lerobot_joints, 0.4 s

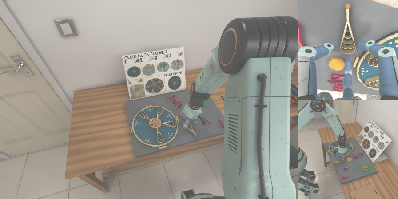R joints 19 32 116 7 24 -97, 392 -146 62, 0 0 -100, 31 95 0, 47, tips 0 -32 147, 27 16 147, -27 16 146. Torso joints 269. Base. Camera 48 187 755, 62 -19 -76, -29 -96 0
{"j1.pos": 19.1, "j2.pos": 32.5, "j3.pos": 115.9, "j4.pos": 6.6, "j5.pos": 24.2, "j6.pos": -96.6, "grip.pos": 33, "thumb_x.pos": 0.0, "thumb_y.pos": -31.9, "thumb_z.pos": 146.9, "index_x.pos": 26.8, "index_y.pos": 15.8, "index_z.pos": 146.8, "middle_x.pos": -27.2, "middle_y.pos": 15.7, "middle_z.pos": 146.2, "t1.pos": 268.8, "forward.pos": 0.0, "left.pos": 0.0, "turn_left.pos": 0.0}

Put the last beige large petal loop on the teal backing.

{"j1.pos": 19.2, "j2.pos": 32.9, "j3.pos": 115.9, "j4.pos": 6.4, "j5.pos": 23.6, "j6.pos": -96.6, "grip.pos": 33, "thumb_x.pos": 0.0, "thumb_y.pos": -31.2, "thumb_z.pos": 146.9, "index_x.pos": 26.8, "index_y.pos": 15.9, "index_z.pos": 146.7, "middle_x.pos": -27.3, "middle_y.pos": 15.8, "middle_z.pos": 146.2, "t1.pos": 268.8, "forward.pos": 0.0, "left.pos": 0.0, "turn_left.pos": 0.0}
